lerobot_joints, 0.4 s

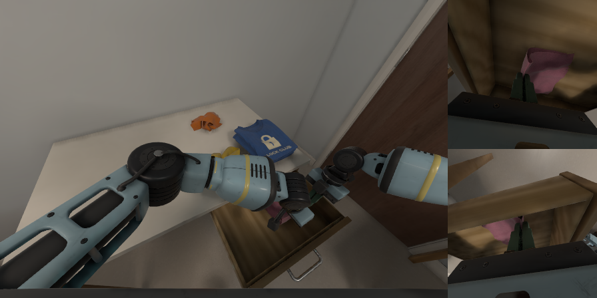R joints 107 61 -104 99 102 -68 -85, 444 -312 765, -19 28 -94, -89 -46 5, 4. L joints 107 -17 -107 74 75 -55 35, 400 -236 766, 9 -33 -94, 89 45 -7, 3. Torso joints 390. Base. Head 0 46. Camera 201 0 1294, 70 0 -72, 0 -100 0
{"right_j1.pos": 107.4, "right_j2.pos": 61.3, "right_j3.pos": -103.5, "right_j4.pos": 99.0, "right_j5.pos": 102.1, "right_j6.pos": -67.8, "right_j7.pos": -84.9, "right_grip.pos": 3, "left_j1.pos": 106.8, "left_j2.pos": -16.8, "left_j3.pos": -107.3, "left_j4.pos": 74.1, "left_j5.pos": 75.2, "left_j6.pos": -54.8, "left_j7.pos": 34.7, "left_grip.pos": 3, "t1.pos": 389.9, "forward.pos": 0.0, "left.pos": 0.0, "turn_left.pos": 0.0, "pan.pos": 0.0, "tilt.pos": 45.9}

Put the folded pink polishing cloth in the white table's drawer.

{"right_j1.pos": 105.0, "right_j2.pos": 62.2, "right_j3.pos": -104.7, "right_j4.pos": 99.3, "right_j5.pos": 100.9, "right_j6.pos": -66.9, "right_j7.pos": -85.7, "right_grip.pos": 5, "left_j1.pos": 101.1, "left_j2.pos": -17.8, "left_j3.pos": -105.7, "left_j4.pos": 72.4, "left_j5.pos": 71.4, "left_j6.pos": -55.6, "left_j7.pos": 34.1, "left_grip.pos": 5, "t1.pos": 389.3, "forward.pos": 0.0, "left.pos": 0.1, "turn_left.pos": 0.0, "pan.pos": -0.1, "tilt.pos": 45.9}
